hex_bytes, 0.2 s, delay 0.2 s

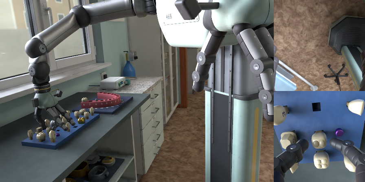R -383 346 890, -1 100 0, 94 0 -35, 31, tips 0 -26 145, 23 103 129, 0 23 147, -23 100 131. L 132 91 324, 0 100 0, -43 0 90, 126, tips 0 76 145, 23 -74 147, 0 -74 147, -23 -74 147. Base. Camera 403, -2 24 97, 100 7 0

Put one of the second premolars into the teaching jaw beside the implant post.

802801810800800800BF9800800800800800800800800800800800800800800800800800800000800800800800800800800800800800800800800800800
